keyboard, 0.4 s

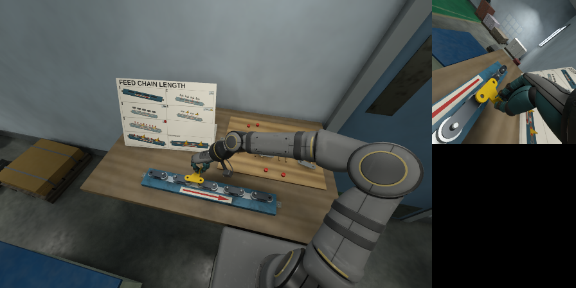R -61 568 343, -12 99 0, -98 -12 18, 0, tips 13 32 104, 20 43 105, 6 43 105. Base. Head 13 50. Camera 1504, 0 77 64, 100 0 0

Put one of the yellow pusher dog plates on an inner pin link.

> a1 f8
